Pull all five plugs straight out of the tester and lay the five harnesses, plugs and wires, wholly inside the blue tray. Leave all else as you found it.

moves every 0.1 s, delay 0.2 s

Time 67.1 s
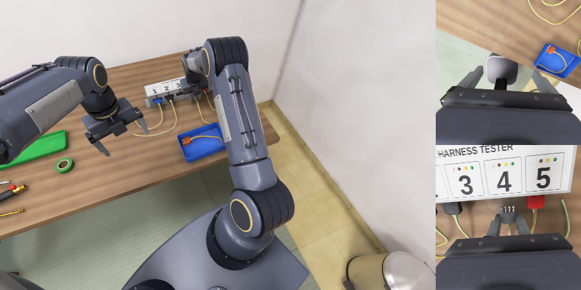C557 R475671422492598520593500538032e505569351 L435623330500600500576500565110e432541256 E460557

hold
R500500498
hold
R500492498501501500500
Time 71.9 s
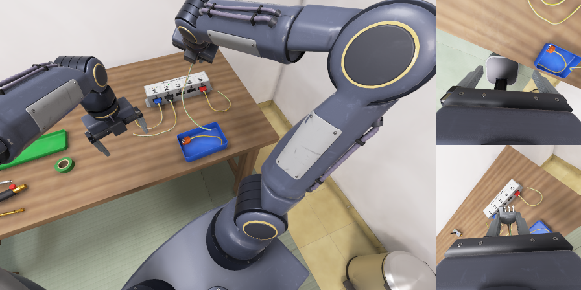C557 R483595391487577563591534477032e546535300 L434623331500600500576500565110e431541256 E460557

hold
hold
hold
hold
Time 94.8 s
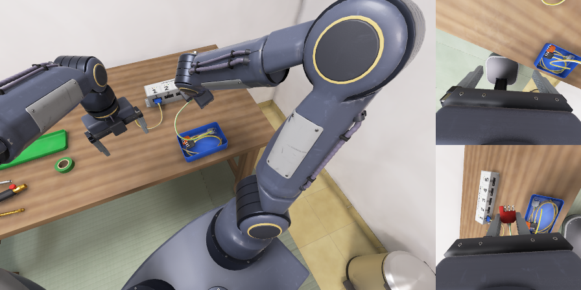C557 R484621377496581558561548437032e539533301 L434623331500600500576500565110e431541256 E460557

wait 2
R505514500
R511529502
R515536503499500499500
R515537502497500499500e477500511
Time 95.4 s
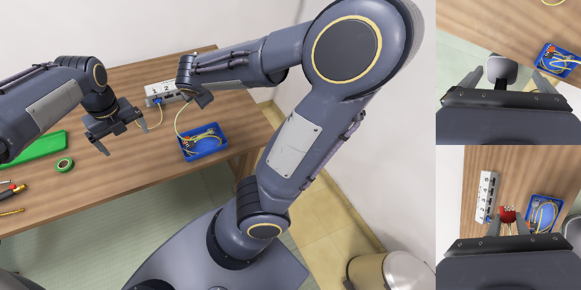C557 R484623377496581558561548437032e537533301 L434623331500600500576500565110e431541256 E460557

R515538500492502498500e475503516
R514537497486504496500
R511533494484504495500
R509529492483504495500
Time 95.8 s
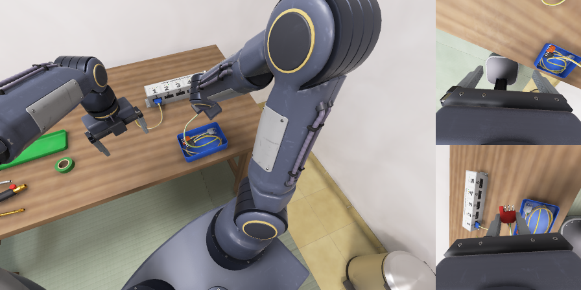C557 R492641378500586551561540432032e524534308 L434623331500600500576500565110e431541256 E460557

R507529490484505495500
R506532488485505495500
R502530487489504496500
R498528486494504498500
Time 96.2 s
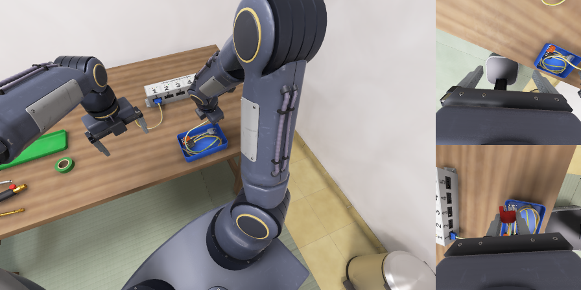C557 R495653376509595531559520422032e518537316 L434623331500600500576500565110e431541256 E460557

R496525485498503499500
R495524485500502500500
R495522486500502500500
R496519488500502500512
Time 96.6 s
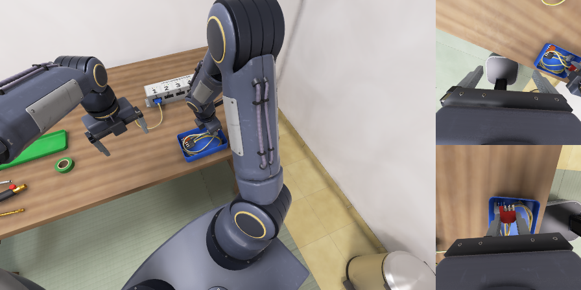C557 R495665370514597519555509417032e509542323 L434623331500600500576500565110e432541256 E460557

R497512492
hold
hold
hold
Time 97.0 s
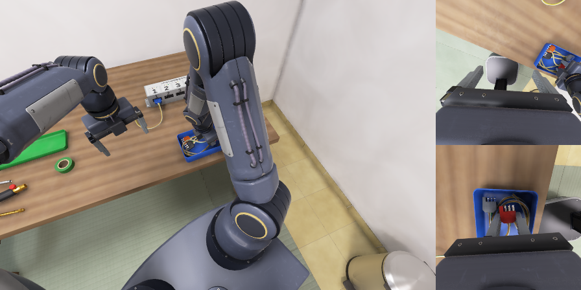C557 R493673366514597519553509415034e501546325 L435623331500600500576500565110e432541256 E460557

hold
R500484499500496500500
R500469499500492499500
R499466500500487499500
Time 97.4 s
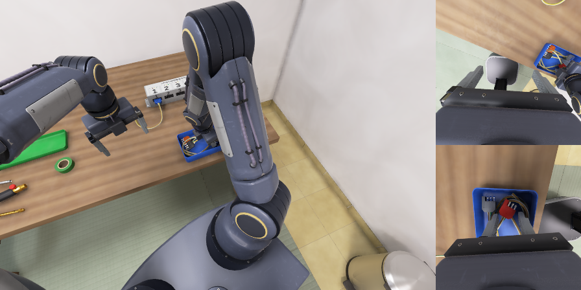C557 R493673366514597519553509415044e501546325 L434623331500600500576500565110e432541256 E460557

R497471502500483498500
R491478506499482498500
R484485510499482498500
R478492516500482498500
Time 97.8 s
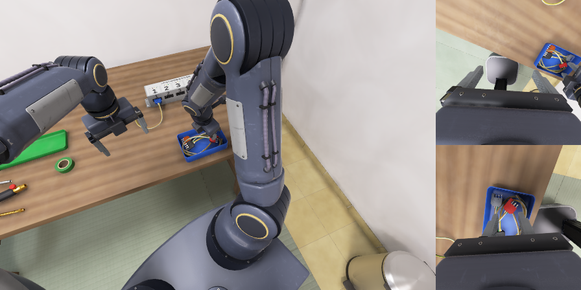C557 R492660366512597521567508427044e513539318 L434623331500600500576500565110e431541256 E460557

R473496520500482499500
R470499522499482499500
R468500523499482499500
R467500524500482499500e489514519
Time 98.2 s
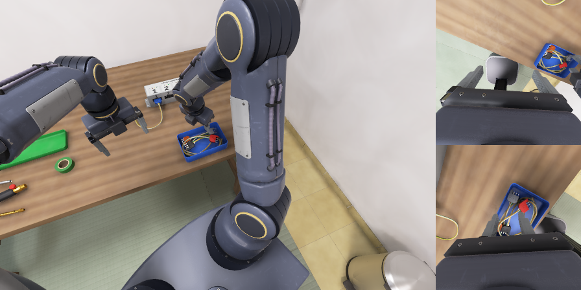C557 R482655375508597523587505451044e512541322 L434623331500600500576500565110e432541256 E460557

R467500524500482499500e490515519
R466500524500481499500e489516519
R466500524500481499500
R467500524500482499500
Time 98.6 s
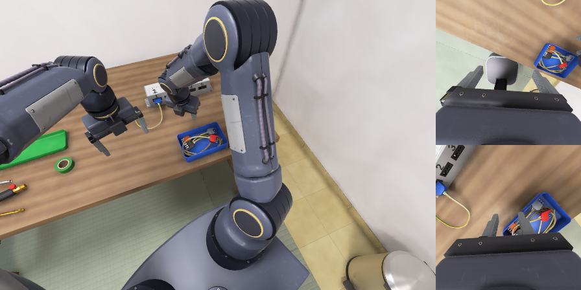C557 R469655384504597523596503472044e508546329 L434623331500600500576500565110e432541256 E460557

R467501524500482500500
R468500523499482500500
R467500524499482499500
R466501525500482499500
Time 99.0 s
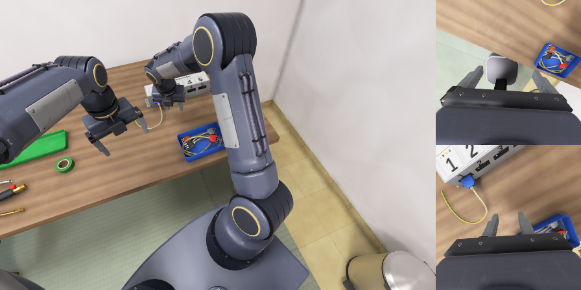C557 R455655395499597523600501500044e503554337 L435623331500600500576500565110e432541256 E460557

R467503525500482500500
R471510525500484500500
R475518524500488500500
R484525519500494500500
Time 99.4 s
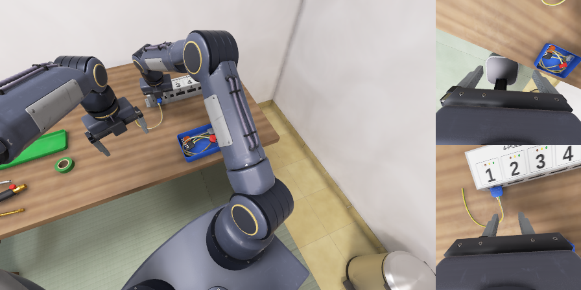C557 R440655406494598520596500527044e496566345 L435623331500600500576500565110e432541256 E460557

R492528514
R497527509
R497522505501500501500
R498513505
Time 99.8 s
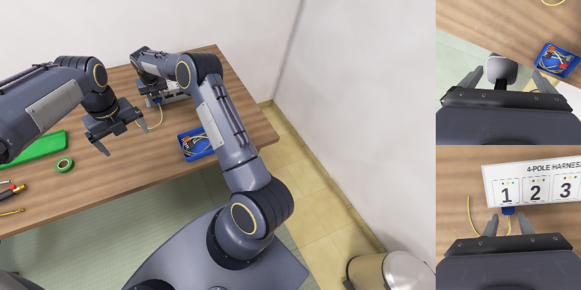C557 R433665415493598519593500538044e489581351 L435623331500600500576500565110e432541256 E460557

R498505505
R499501503
hold
hold
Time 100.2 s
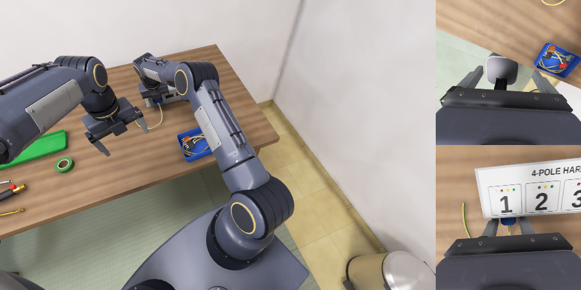C557 R432671417492598519593500538044e487587352 L435623331500600500576500565110e432541256 E460557

R499500500501500500472
hold
hold
hold
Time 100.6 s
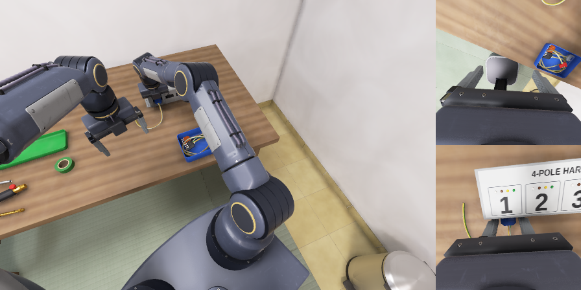C557 R432671418492598519593500537044e487588352 L435623331500600500576500565110e432541256 E460557

hold
hold
R501500497
R506500482
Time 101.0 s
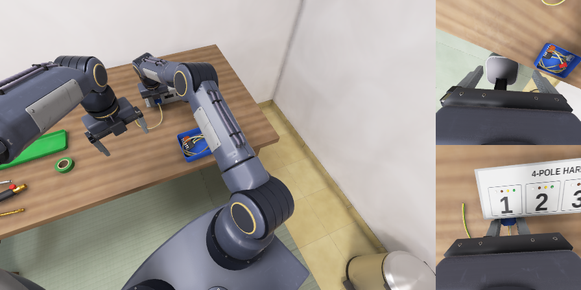C557 R432671418493598519593500537032e487588352 L435623331500600500576500565110e432541256 E460557

R513501464
R517501455
R515498459
R509483479501495500500
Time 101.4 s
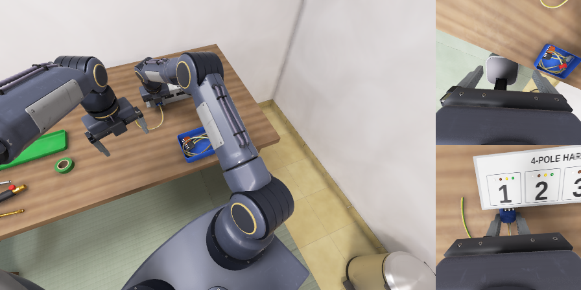C558 R435672409492597521593500538032e490580349 L435623330500600500576500565110e432541255 E460557

R507471485503490501500
R506458490504487502500e526471490
R505451494506484502500
R505447497507483501500
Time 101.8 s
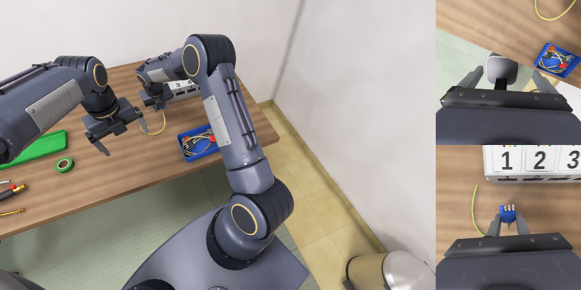C557 R439662401489597522589500547032e496567345 L435623331500600500576500565110e432541256 E460557

R504448497507483501500
R504448497507483500500
R505448497507484500500
R505448497507484500500
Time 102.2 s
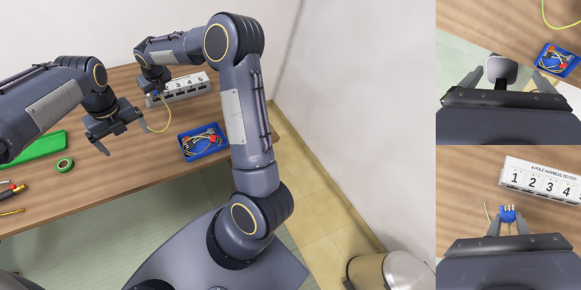C557 R441640400480594528574496567032e508555340 L435623331500600500576500565110e432541256 E460557

R507452496507484499500
R510458493508483499500
R514466489508483499500
R520477485508484498500
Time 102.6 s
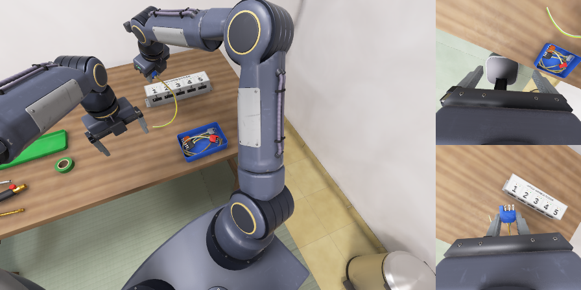C557 R443618399473591532555487582032e517547333 L435623331500600500576500565110e432541256 E460557

R524484483508484498500
R528491480509484498500
R532497477509485497500
R533502475508485497500
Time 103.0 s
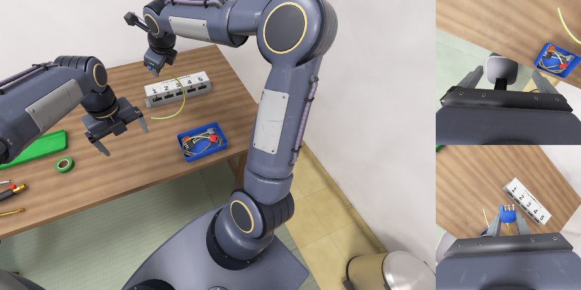C557 R452608393467587536533475591032e529541324 L435623331500600500576500565110e432541256 E460557

R535504475508485496500
R536504474509485496500
R534504475509485496500
R529504478508487496500
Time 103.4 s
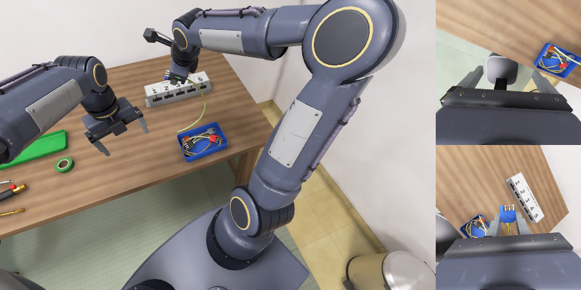C557 R467609383462584539511462592032e542536310 L434623331500600500576500565110e431541256 E460557

R521503484506491496500
R512502491503495497500
R504501496
hold
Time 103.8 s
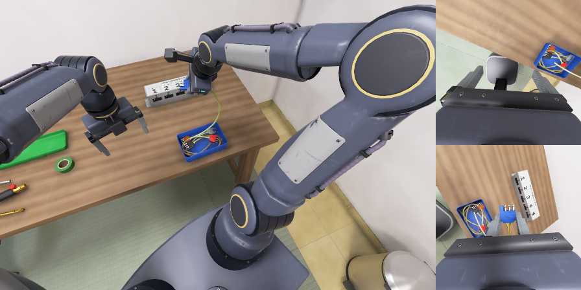C557 R478610375460581542493452587032e548534295 L434623331500600500576500565110e431541256 E460557

hold
hold
hold
hold
